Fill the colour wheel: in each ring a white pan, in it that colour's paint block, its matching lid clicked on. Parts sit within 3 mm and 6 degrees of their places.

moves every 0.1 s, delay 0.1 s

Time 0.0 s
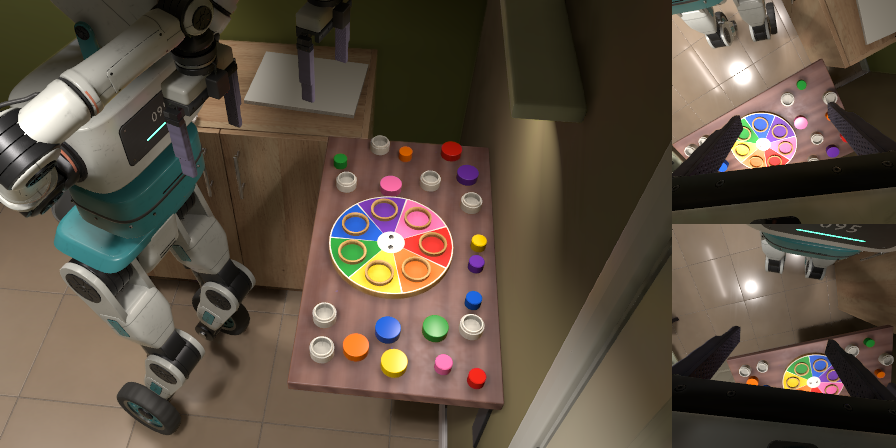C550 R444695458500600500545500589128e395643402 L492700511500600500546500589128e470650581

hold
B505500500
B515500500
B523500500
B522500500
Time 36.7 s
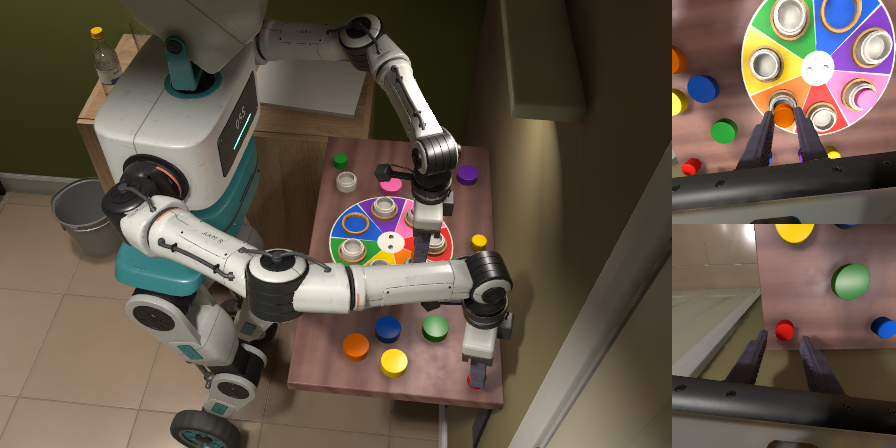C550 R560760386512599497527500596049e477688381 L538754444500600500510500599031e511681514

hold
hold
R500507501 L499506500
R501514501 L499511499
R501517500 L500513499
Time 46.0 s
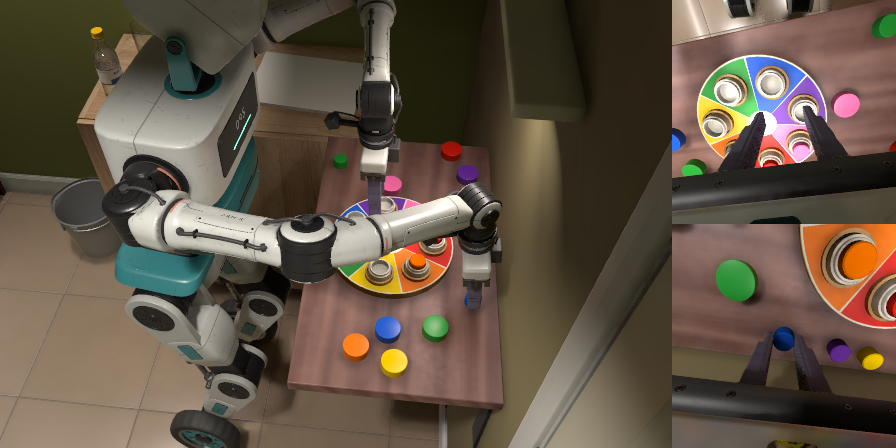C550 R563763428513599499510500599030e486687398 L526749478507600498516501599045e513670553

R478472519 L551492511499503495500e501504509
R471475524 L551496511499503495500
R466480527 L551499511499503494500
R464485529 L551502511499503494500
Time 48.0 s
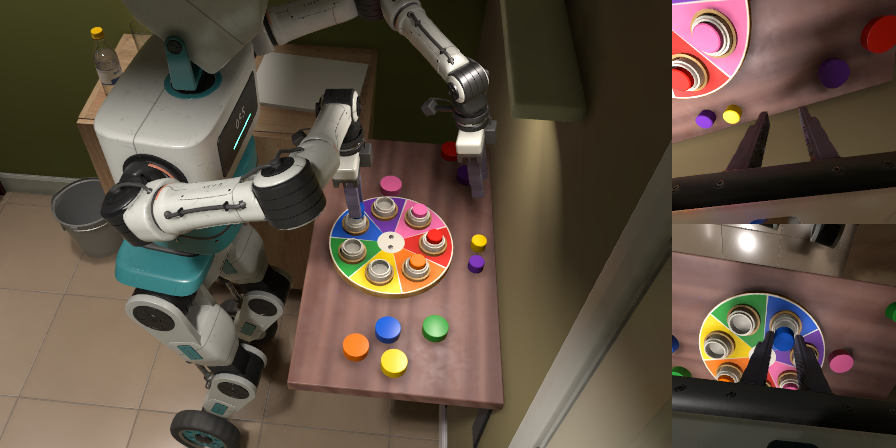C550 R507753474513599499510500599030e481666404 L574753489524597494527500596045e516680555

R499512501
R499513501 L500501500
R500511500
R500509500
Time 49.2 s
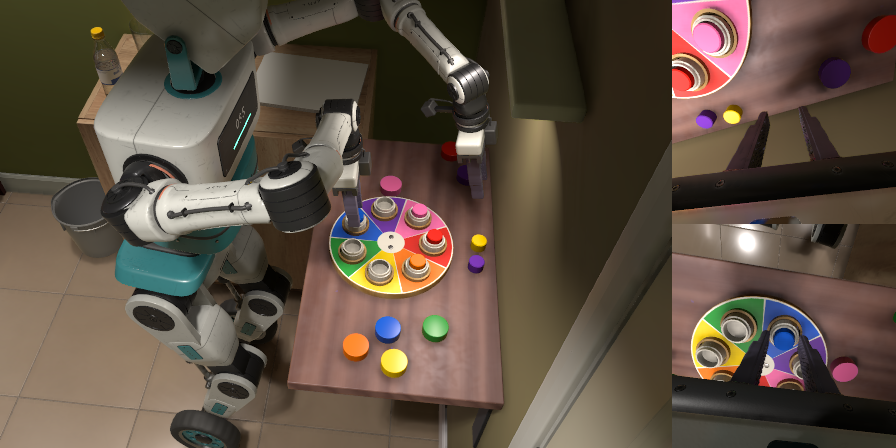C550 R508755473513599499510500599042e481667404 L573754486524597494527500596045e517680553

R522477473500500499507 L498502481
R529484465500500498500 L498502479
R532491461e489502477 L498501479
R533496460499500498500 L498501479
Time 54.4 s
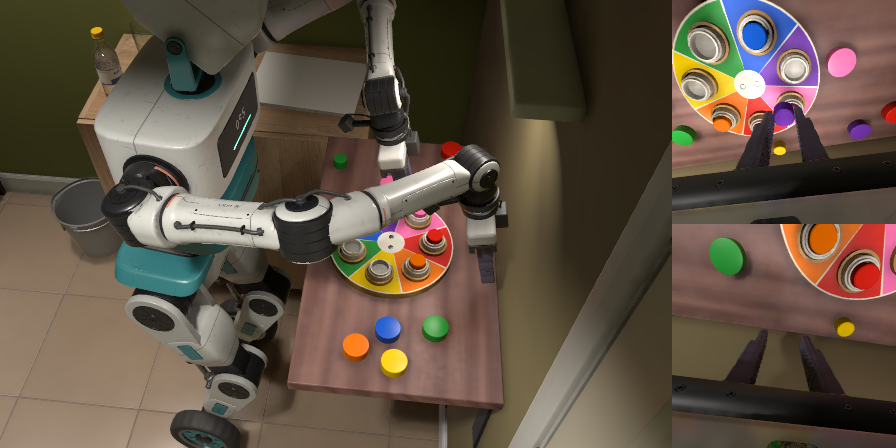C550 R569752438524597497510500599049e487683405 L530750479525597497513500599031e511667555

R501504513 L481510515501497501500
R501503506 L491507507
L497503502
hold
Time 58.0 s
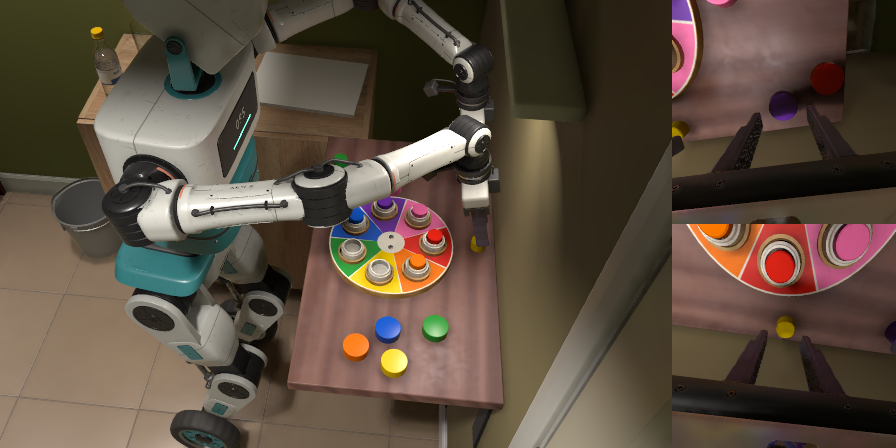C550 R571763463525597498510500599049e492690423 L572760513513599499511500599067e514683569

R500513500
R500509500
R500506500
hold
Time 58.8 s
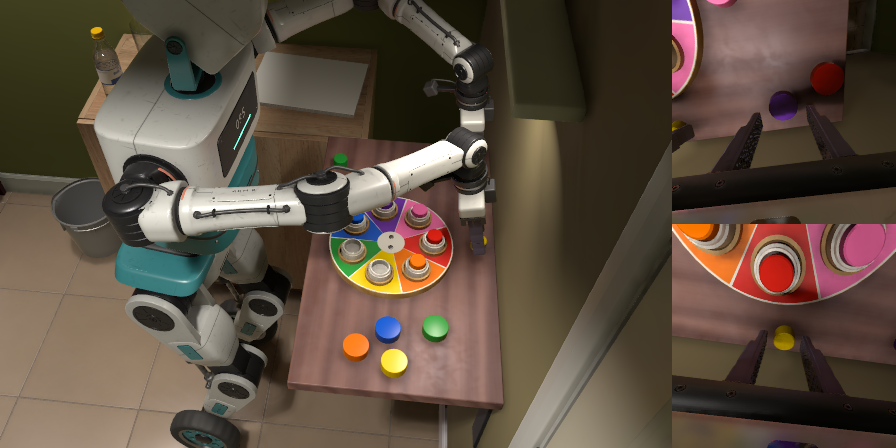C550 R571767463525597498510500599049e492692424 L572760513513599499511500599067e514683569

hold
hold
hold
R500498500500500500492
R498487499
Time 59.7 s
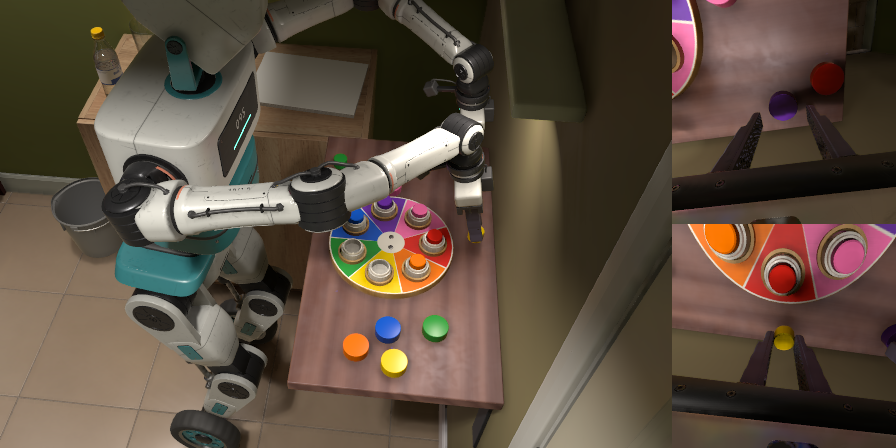C550 R565754461525597497510500599030e490682415 L572760513513599499511500599067e514683569

R455479482e481469459 Le500497499
R450488480
R449495480
R449501480
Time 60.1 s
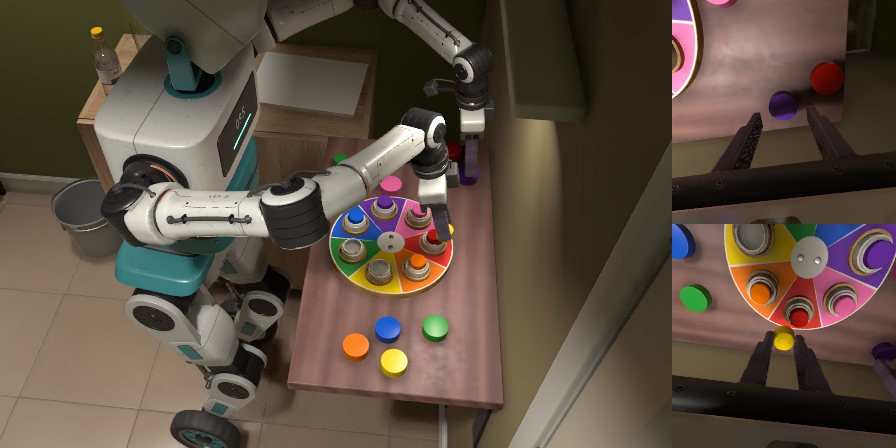C550 R542748451526597498510500599030e480671396 L572760513513599499511500599067e514682569

R450504480
R453508481
R457510483
R467511487e485498483
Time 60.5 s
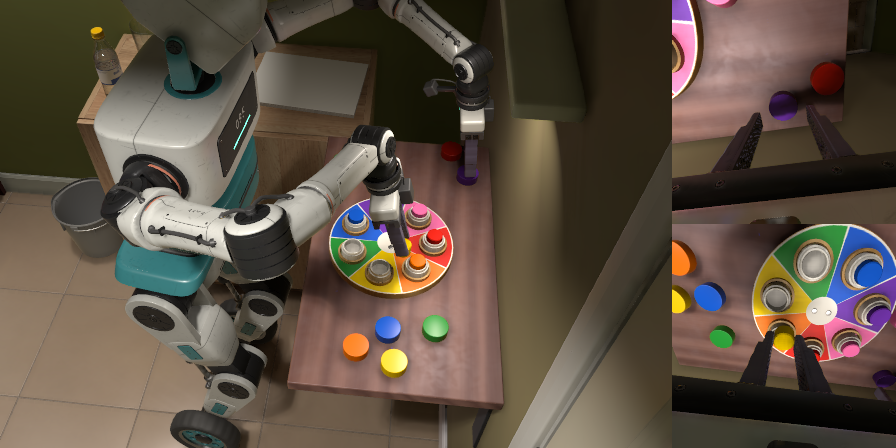C550 R525750444526597498510500599030e470669382 L572760513513599499511500599067e514682569

R478511491e491499491
R489507496
R497502499500500501500
hold
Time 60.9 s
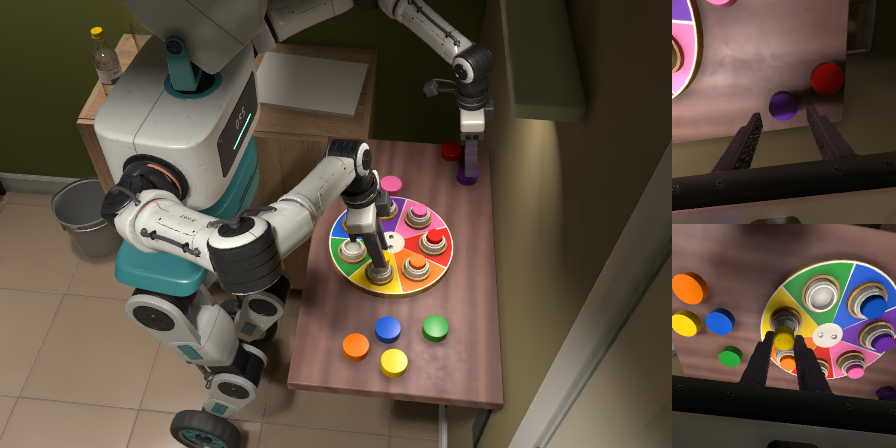C550 R519753442525597498510500599030e468669379 L572760513513599499511500599067e514682569

hold
R500507500 L500509499
R499512501 L501518499
R500514501 L501521500
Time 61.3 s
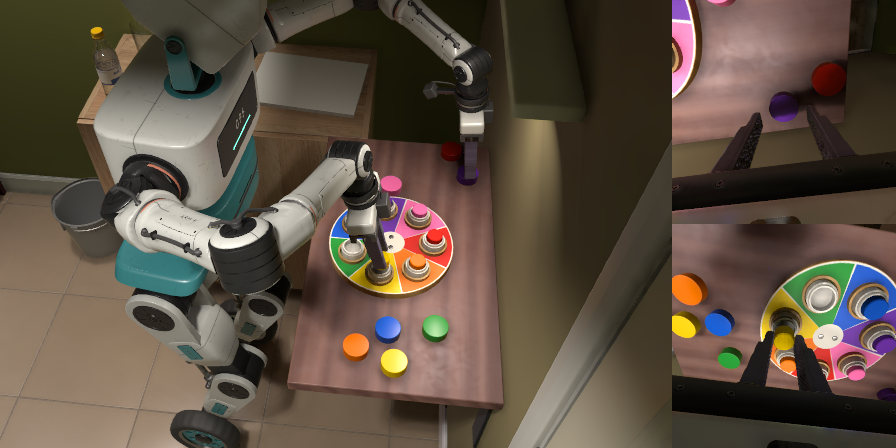C550 R519756442524597498510500599030e469670380 L573765513513599499511499599067e514684568

R500512501 L500517501
R500508500 L499512500
R500506500 L500507500
L500504500
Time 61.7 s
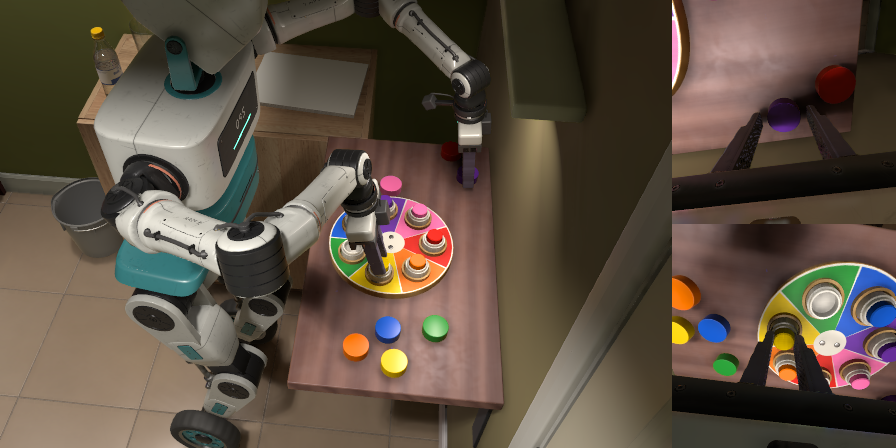C550 R519760442525597498510500599030e470672380 L573769513513599499510500599067e515687568

hold
hold
R500501500500500500512 L500500500500500500475
hold
hold
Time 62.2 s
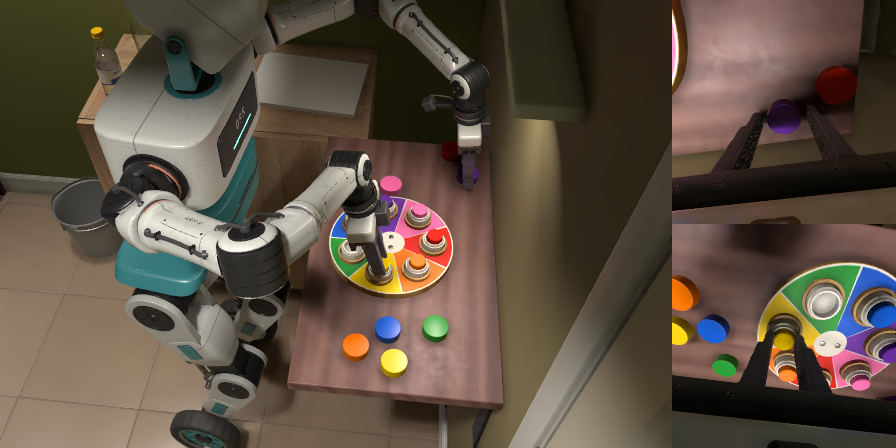C550 R519760442525597498510500599030e470672380 L572770513513599499511499599064e515687568

hold
hold
hold
R500498499 L499498499500500500491
R500489498500503501500 L495490497
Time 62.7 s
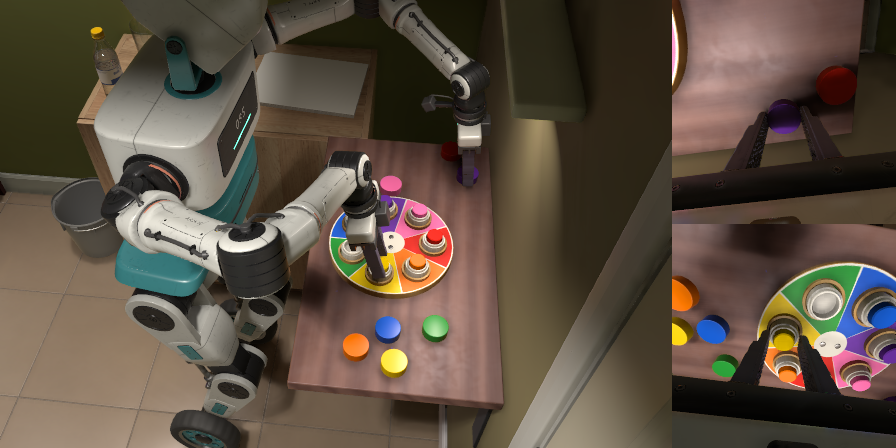C550 R519760442525597498510500599042e470672380 L572769513513599499511499599048e515687568

R500480495501505502500 L488482493e497487501
R501479483502508504500 L478479487e495483502
R503483469502510505524 L469480482e495484502
R505492460502511505500 L463482478500500501500e495485500
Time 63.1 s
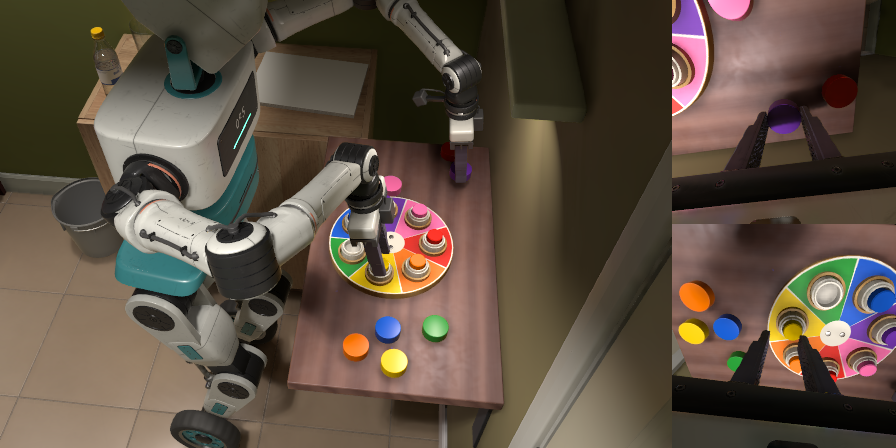C550 R520752435519598497521499598042e465670376 L563761507514599499511499599048e513681569

R505499457502511505500 L460484477
R505504456501512505500e486508484 L458487476
R505506455501512505500e488507487 L458488475
R505508455502511506500e490509488 L458490476
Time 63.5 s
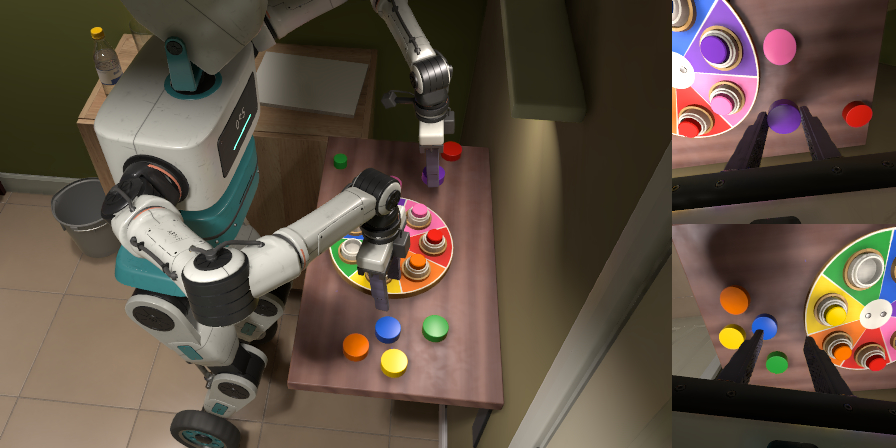C550 R522753416511599497538498592066e459674368 L546755497513599499510499599048e511675567

R505510457502511505500 L459492476
R504511459501511505500 L461494477
R504511464501510504500 L464496479
R503511473501509504500 L472499484
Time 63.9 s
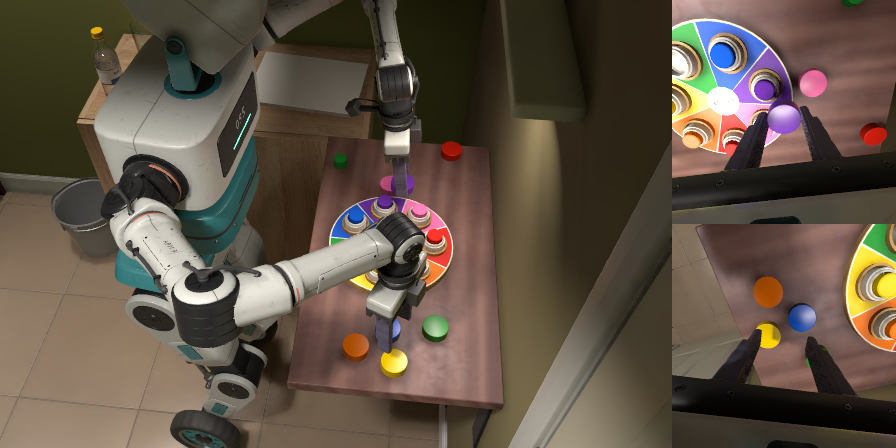C550 R524758396502600500554499584066e456679364 L527752486513599499510499599048e511670561

R502510482501507503500 L480502489
R501506491500504501500 L490502494
L497501498
hold
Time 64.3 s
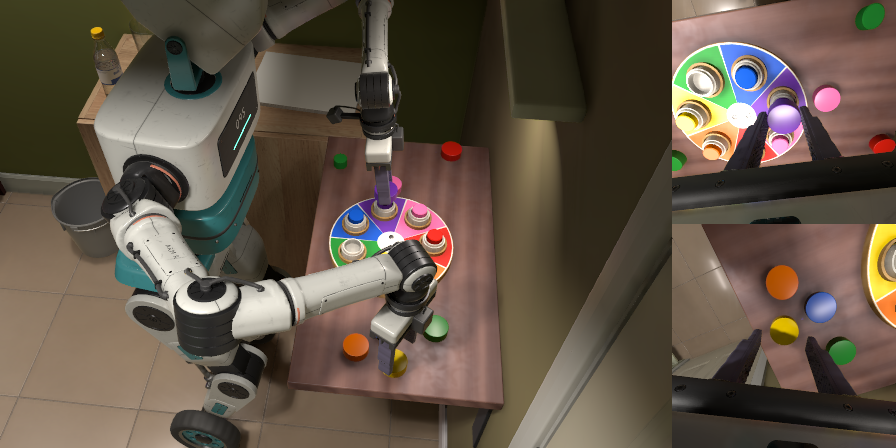C550 R524760393500600500558500581066e456681364 L523753484513599499511500599048e512669558

hold
R499509501 L500507500
R498518502 L500513499e501501497
R498521502 L500515499e502503497
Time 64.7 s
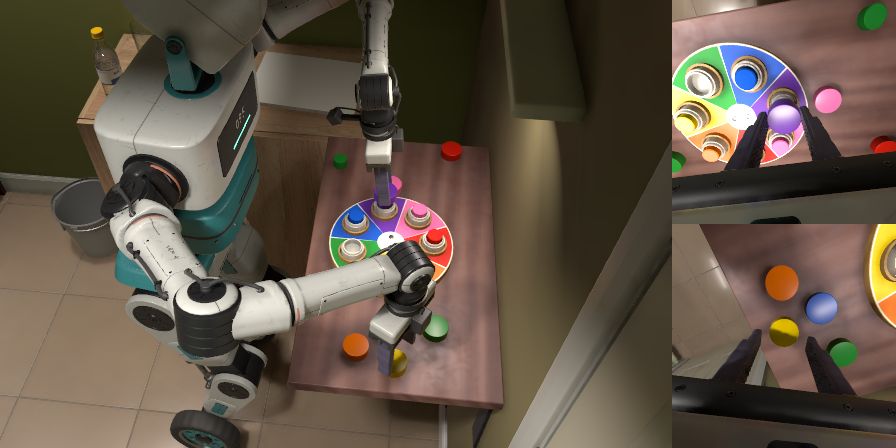C550 R524765394500600500558500581066e456682363 L523756484513599499511500599048e512670557

R499518501 L500512500
R500513500 L500510501
R500508500 L501507501
R500504500 L500504500
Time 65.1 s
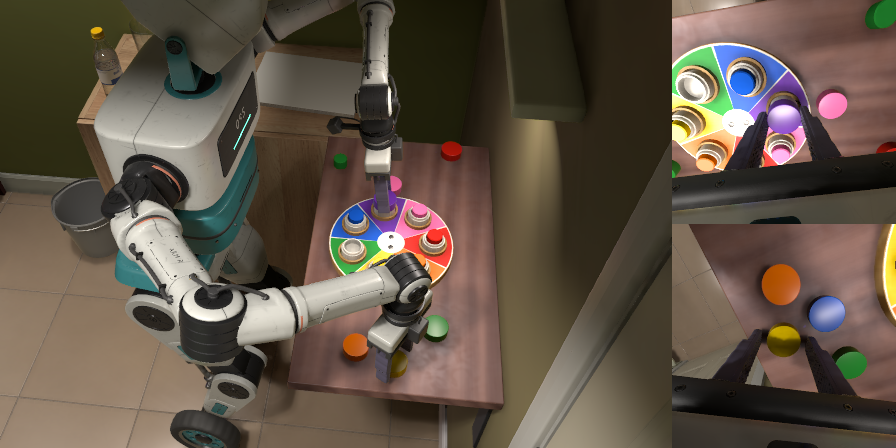C550 R524770394500600500558500581066e457684363 L523760484513599499511500599048e513672557

hold
hold
R500500500500500500475 L500501500500500500512
hold
hold
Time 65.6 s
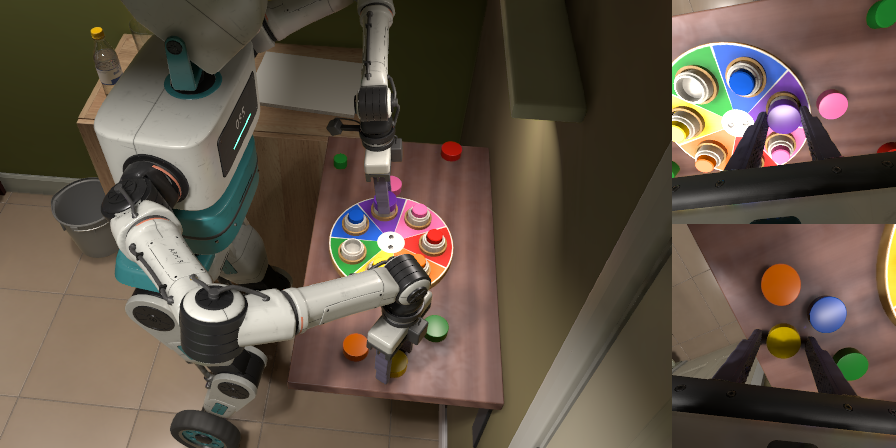C550 R524770394500600500558500581066e457685363 L523760484513599499510500599051e513672557

hold
hold
hold
R500498500 L500498500
R500489501500498500490 L499489501500500501500
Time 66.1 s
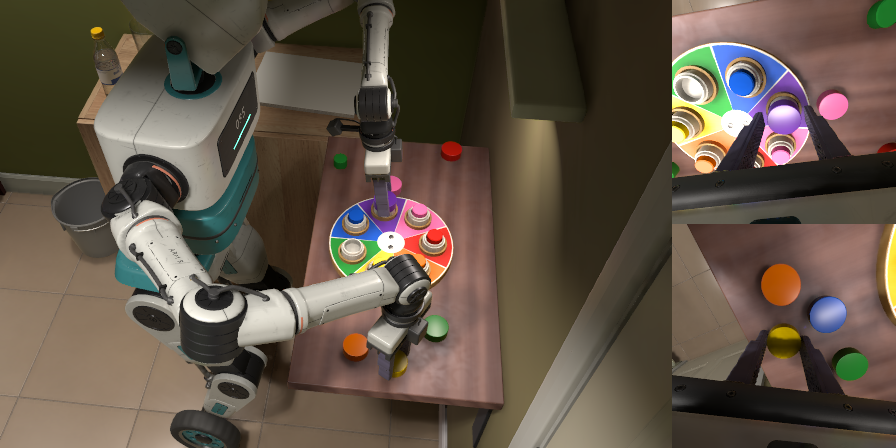C550 R524769394500600500558500581048e457684363 L523760484513599499511500599060e513672557

R500479503500495500500e498489502 L498479504
R499472512500492500500e501485505 L494471511500500502500
R498469523500490501500 L488470519500500503490
R497474534500489501500 L483478529500500503500
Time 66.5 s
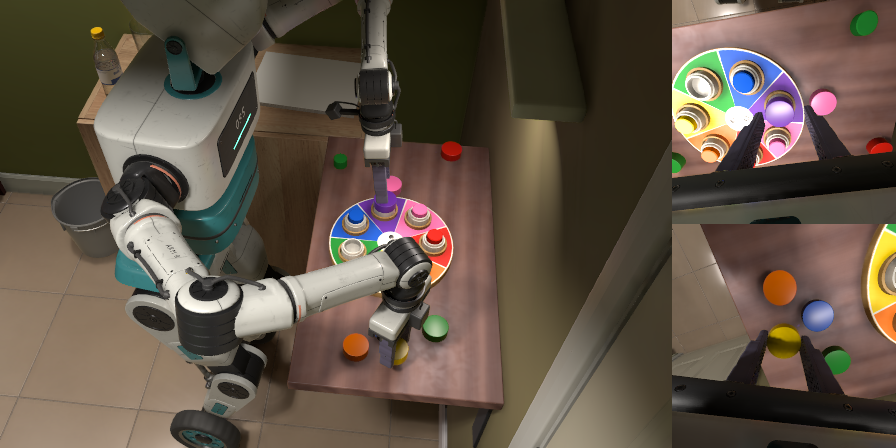C550 R523757401500600500547500588048e457679365 L519748490510600499511500599060e510668563

R496481541500488500500 L479490537501500503500
R496488545500488500500 L477501539501500503500e485502537
R496491545500489500500 L477508539501500503500
R496494546500489500500e517490520 L477514538501500504500
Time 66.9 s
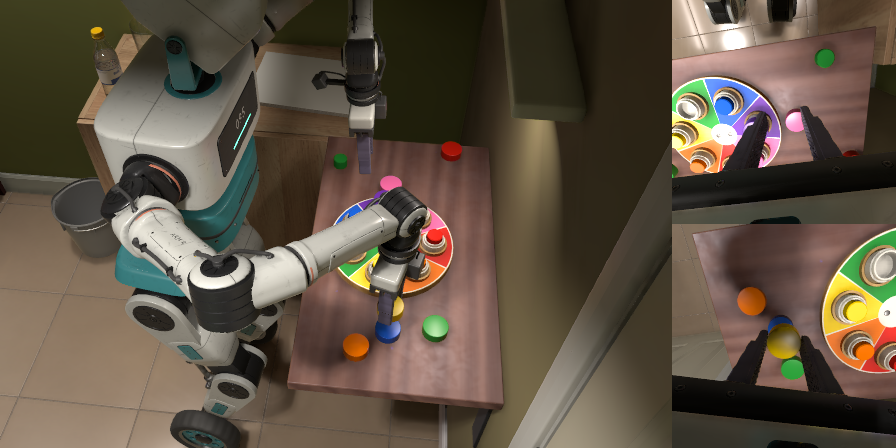C550 R521752420500600499531501595048e463675371 L509749507506600499511500599050e503669580

R496497546501488500500e518491522 L478517537
R496499543501489500500 L480519534501500503500
R496501539501490500500 L482519529501500503500
R497504530500491500500 L487517522501500503500
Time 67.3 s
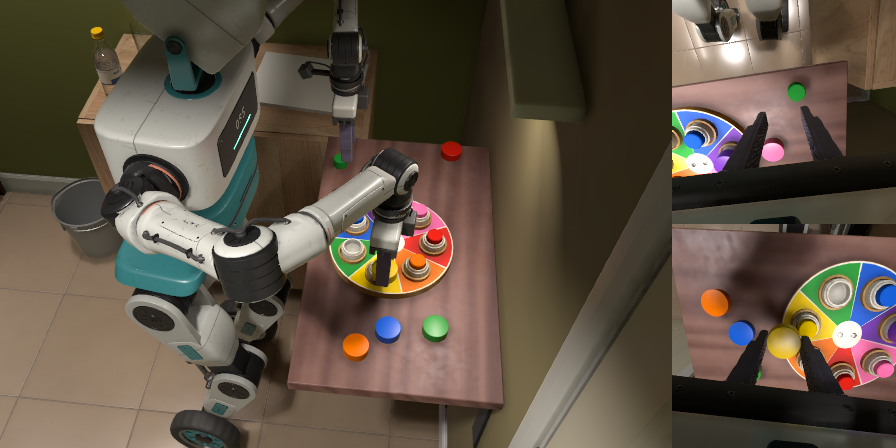C550 R519752438500600500515500599048e470672380 L501757521501600499511500599050e497677594

R499505521500493500500 L492514514
R500504510 L496508507
R500502502501499500500
R500500500
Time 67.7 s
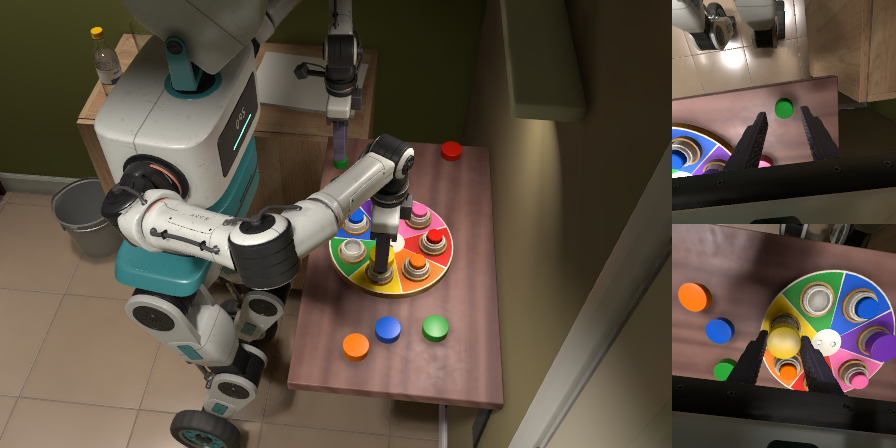C550 R519753442500600500510500599048e473673384 L500760523500600500511500599050e494680597

L500500500
R500501500 L500501500500499501500
R499506500 L500508500
R498512500 L500514500500500500500
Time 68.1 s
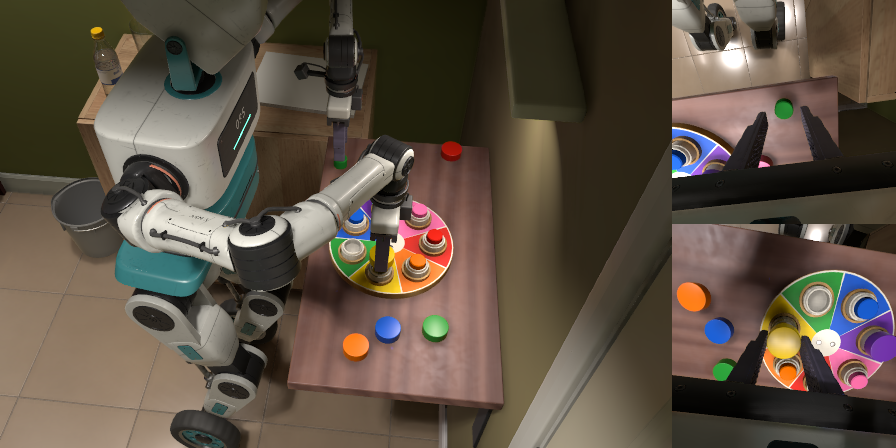C550 R519754442500600500510500599048e473673383 L500761523500600500510500600050e495680597

R499514500 L500516500
R500513500 L500514500
R500510500 L500510500e502500498
R500507500 L500507500
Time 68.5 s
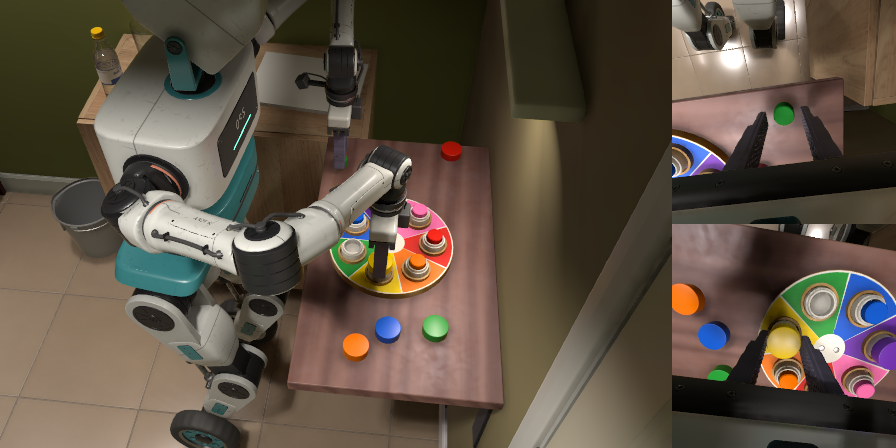C550 R519760442500600500510500599048e474676383 L500767523500600500510500599050e496682596

hold
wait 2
R500501500500500500512 L500500500500500500475
hold
hold
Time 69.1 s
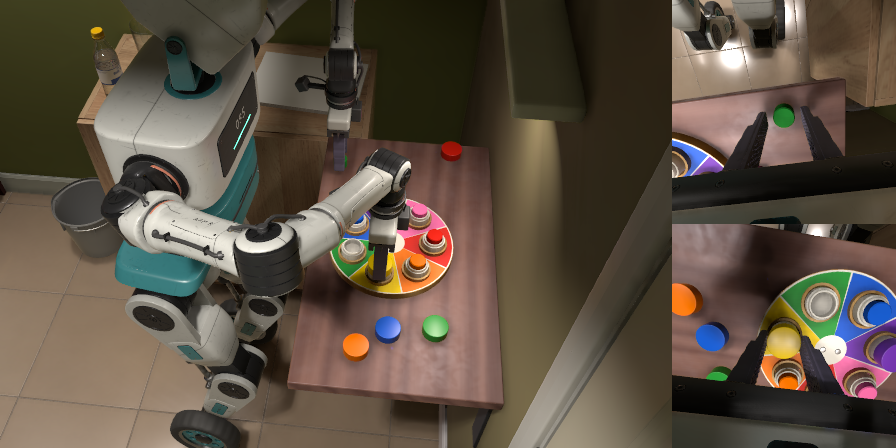C550 R519760442500600500510500599048e475676383 L500768523500600500510500599050e497682596

hold
hold
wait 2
L500500500500500500492
R500495500 L500494497
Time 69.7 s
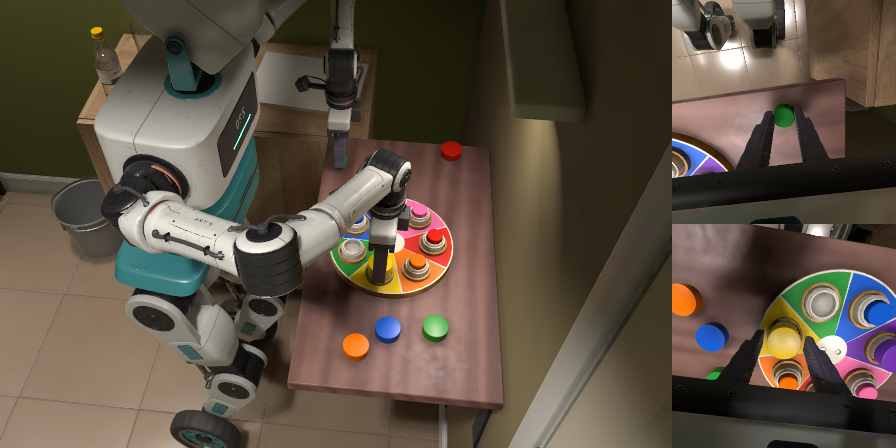C550 R519761442500600500510500599060e475676383 L500768523500600500510500599031e497682596

R500488500 L501484491
R503481497e496489501 L502478481
R506476493 L503477469
R511479486500500500507 L504479460
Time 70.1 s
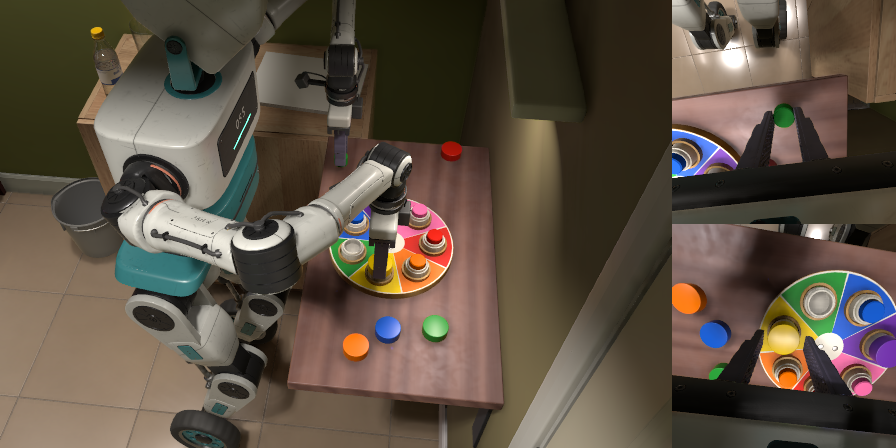C550 R519755441500600500510500599060e473673383 L500761517500600500510500599031e501676588

R517487479 L504482454
R520495476 L504486451e517483452
R521501475 L504488450e514485451
R521505474 L505490450e511490452
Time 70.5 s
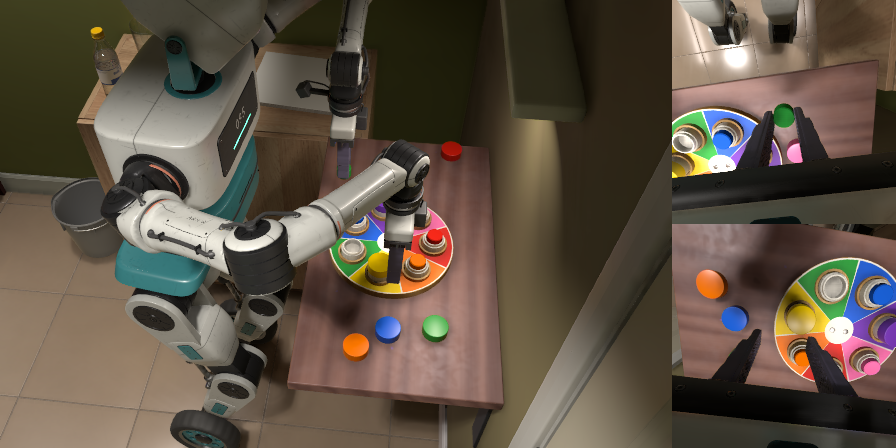C550 R527750433500600500510500599067e472674381 L502754497500600501510499599031e509668567

R521507474 L505492450e509494452
R521510475 L504494450e506497452
R521511475 L504496450e504500452
R519512476 L505499451e502503454
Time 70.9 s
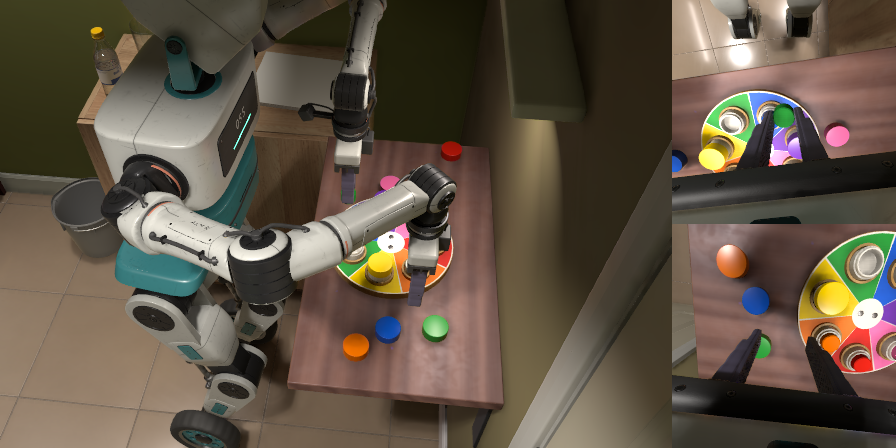C550 R537754420500600501510500599067e474678381 L504750473500600501510499599031e512667545

R518512478 L505502454e500505457
R515512483 L503506463e499507466
R510510489 L503510475e499508477
R505507494 L502509486
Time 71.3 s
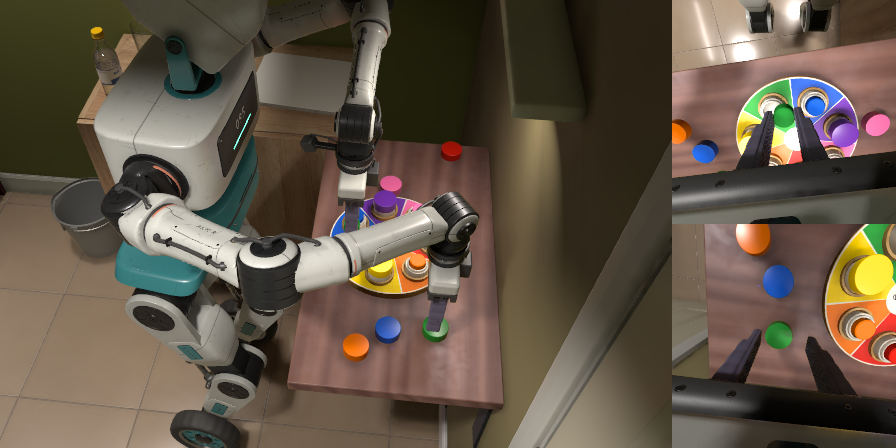C550 R543759412500600501510499599067e475682381 L505752456500600501510499599031e512670529

L501505495
R501500499
hold
hold
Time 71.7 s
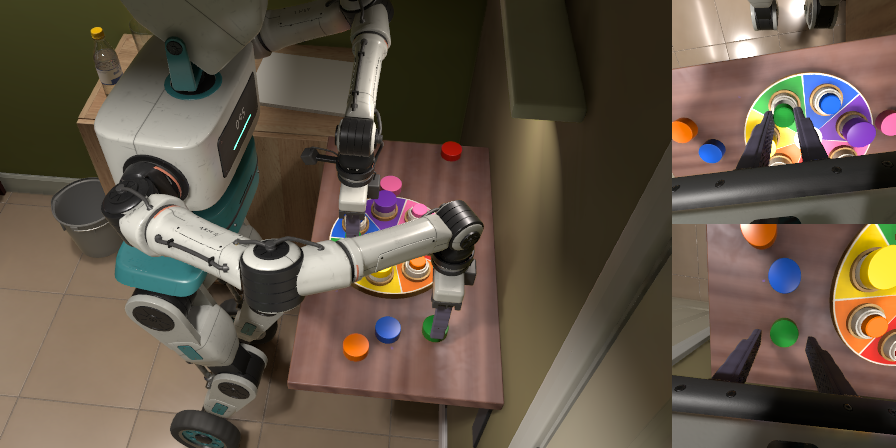C550 R544760412500600500510500599067e476683381 L506754455500600500510500599031e512671528

R500510501 L500505501
R501519501 L500511501
R501521501 L500513500
R501517500 L499512500
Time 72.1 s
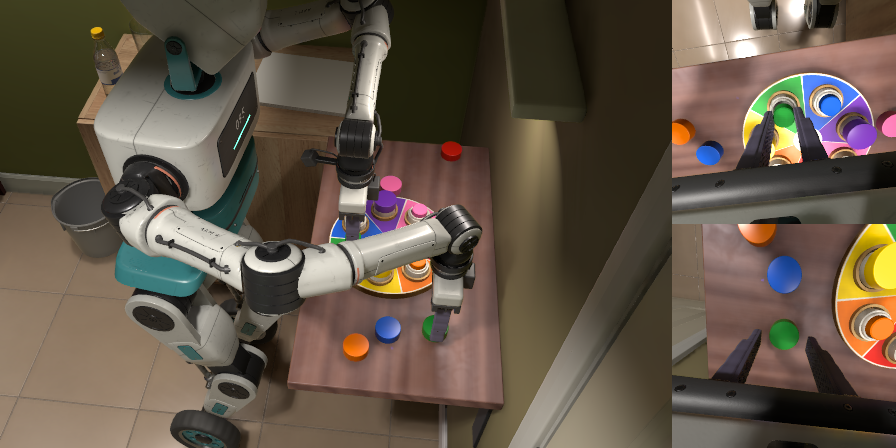C550 R544765412500600500510500599067e476686381 L506757455500600500510500599031e512672528

R500513500 L499509500
R500509500 L500506500
R500504500 L500503500
hold
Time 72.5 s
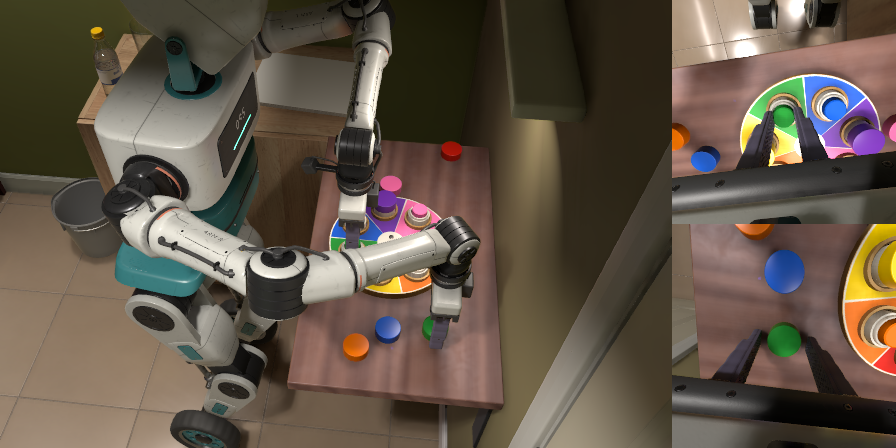C550 R544770412500600500510500599067e477688381 L506760455500600500510500599031e513674527

hold
R500500500500500500475 L500500500500500500512
hold
hold
hold
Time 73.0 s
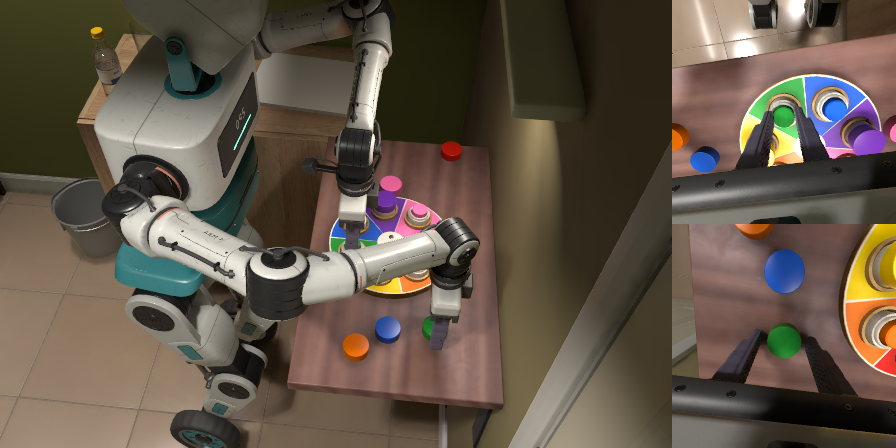C550 R544770412500600500510500599067e477688381 L506760455500600500510500599043e513674527

hold
hold
hold
hold
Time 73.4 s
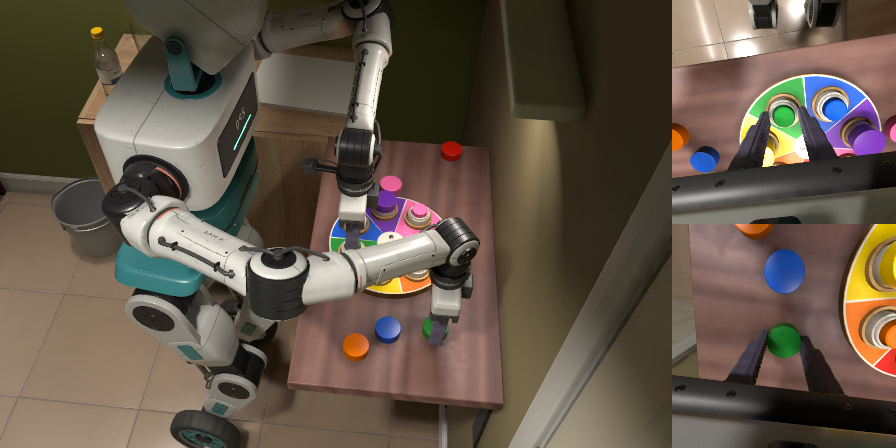C550 R544770412500600500510500599048e477688381 L506760455500600500510500599043e513674527

R500498500 L500499500500501500500
R499491501 L500491501500504500500
R497482504500500500490 L501482502500507500500
R492475509e496483500 L504475509500511500500
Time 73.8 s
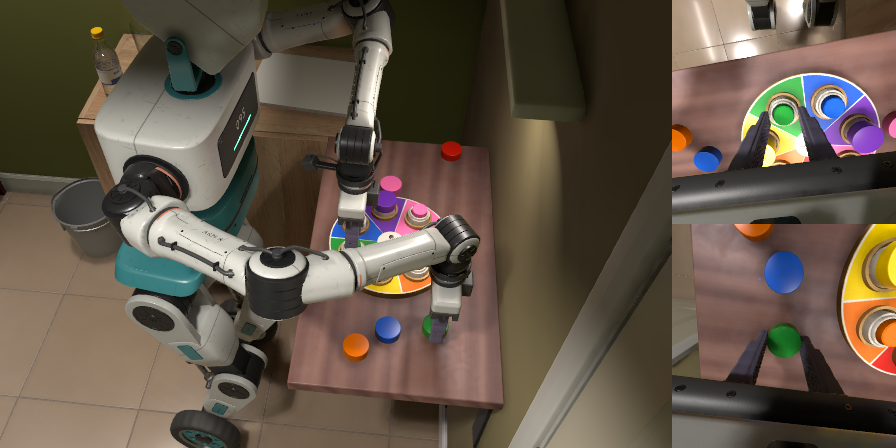C550 R544766413500600500510500599048e476686381 L506757455500600500516500599043e513673528

R487473514 L508474517500515500524
R482476520 L512479526500517500500
R478480525 L515486532500517500500e502497533
R476484527500500501500 L516492534500517500500e501500535
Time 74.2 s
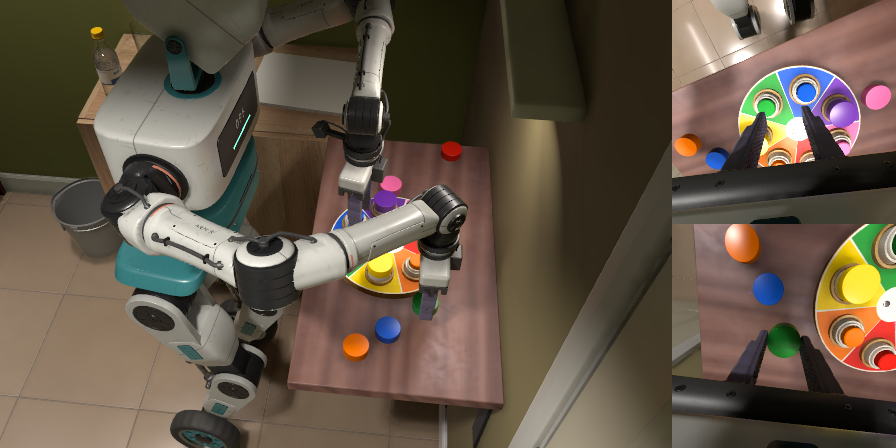C550 R535755422501600500510500599048e473678380 L511747468500600499542500591067e513670541

R475488528 L516497536501517500500e501504535
R474491529 L516501536501518500500e501507534
R474493529 L517503536501518500500e500509534
R474496530 L517505536501517500500e498510533
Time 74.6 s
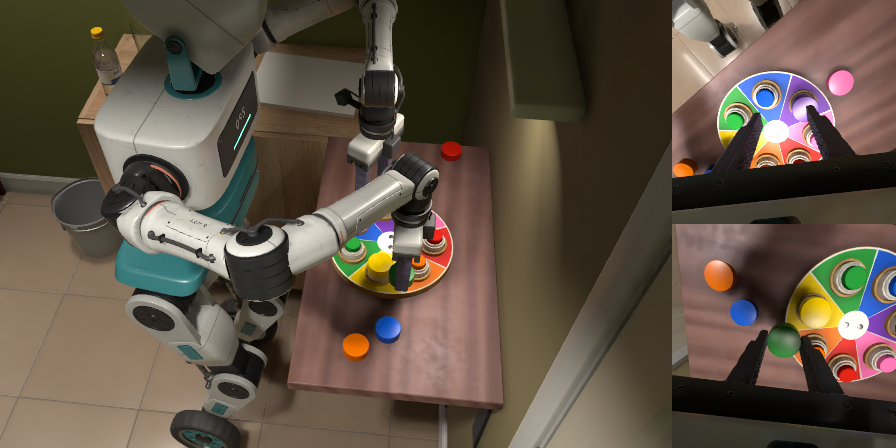C550 R524751435500600500510500599048e472674381 L519747483500600500565500576067e514673556

R474497530 L516507535500517500500e496510532
R474499529 L516510535500517500500
R474500529 L515513533501517500500
R476502528 L514516529501517500500
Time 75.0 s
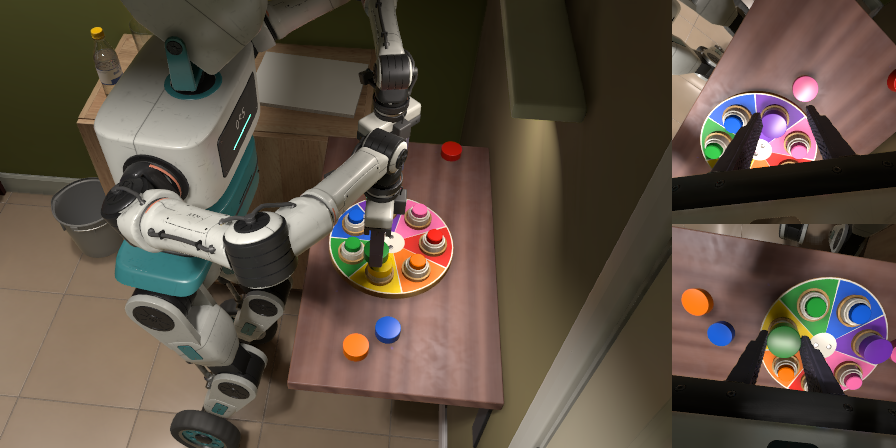C550 R514751446500600500510500599048e472670384 L525751497500600500580500560067e512678570

R478504525e505493512 L512519524501515500500
R483506519 L507518516500513500500
R488506512 L503515508500511499500
R494504506 L502509503500506499500
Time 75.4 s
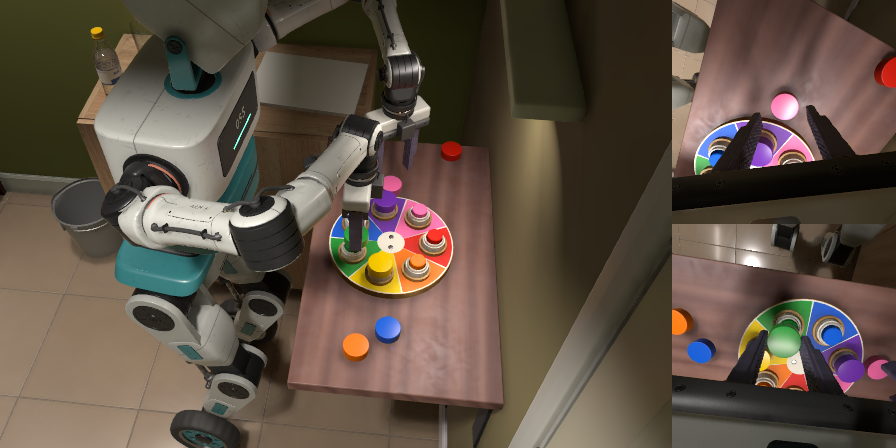C550 R506753455500600500510500599048e474669388 L528759504500600500591500542067e511683577

hold
hold
hold
R501507500 L499509499
R501513500 L499519499
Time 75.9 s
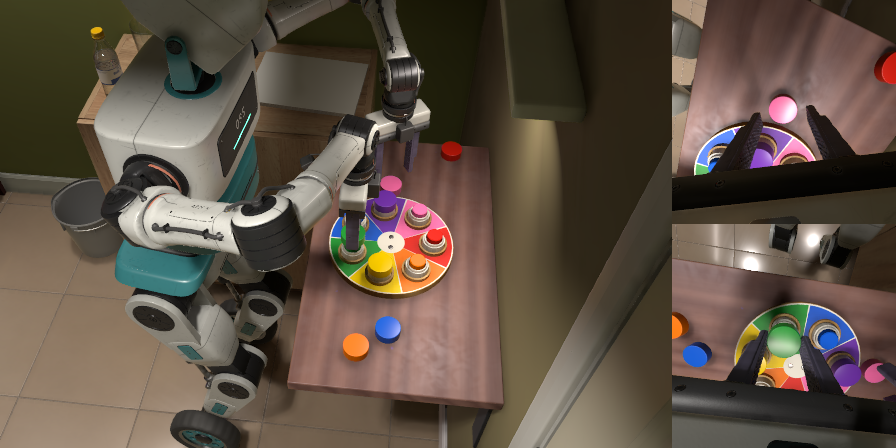C550 R506753455500600500510500599048e475669389 L528760504500600500591500541067e511685577

R500515500 L500521499
R500513501 L501518500
R500510501 L500513500e501502498
R500507500 L500508500
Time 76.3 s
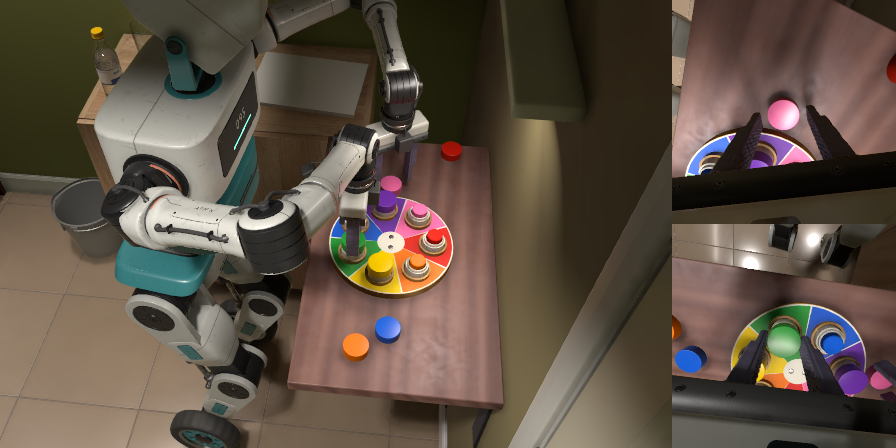C550 R506759455500600500510500599048e477672389 L528769504500600500591500541067e512688576

L500503500
R500502499
hold
R500502499500500500512 L500500500500500500475
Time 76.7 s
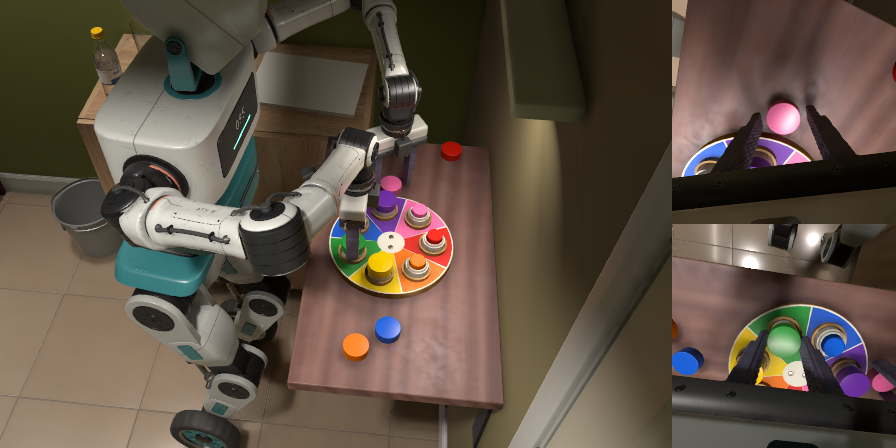C550 R506760455500600500510500599048e477672389 L528770504500600500591500541067e512688576

hold
hold
hold
hold
hold
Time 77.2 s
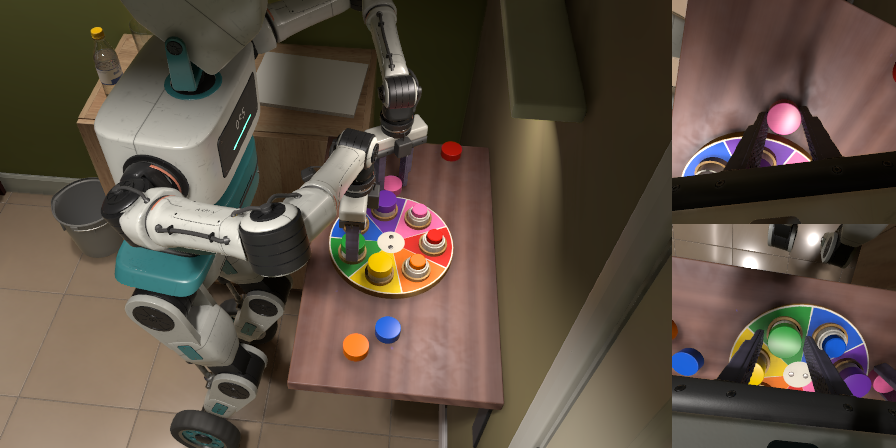C550 R506761455500600500510500599060e477673389 L528770504500600500591500541048e512688576

R500498500 L500499500
R500491500 L500492500500497500491
R501484499 L500485499500492500500
R502478494e492489496 L500477499500488500500
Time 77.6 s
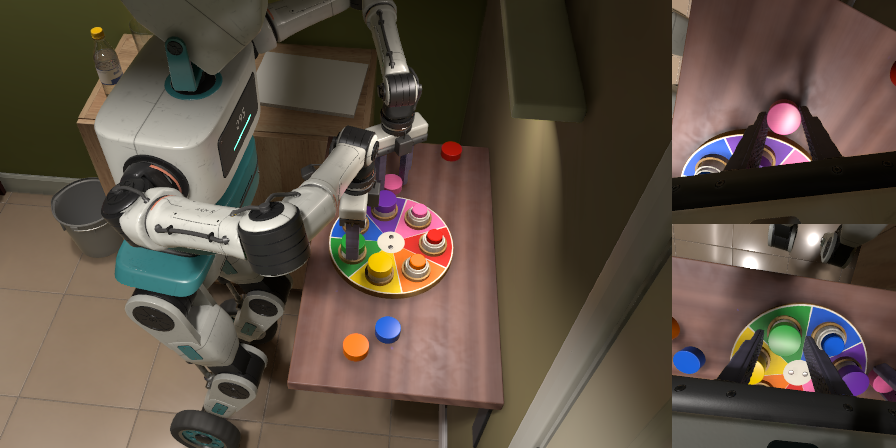C550 R506757455500600500510500599060e476671388 L528767504500600500589500546048e511686576

R505476487500500500507 L501472498500485500500
R508480478 L502470497501484500500
R510488472 L503470494501483501500
R511494468 L505470489500483501500
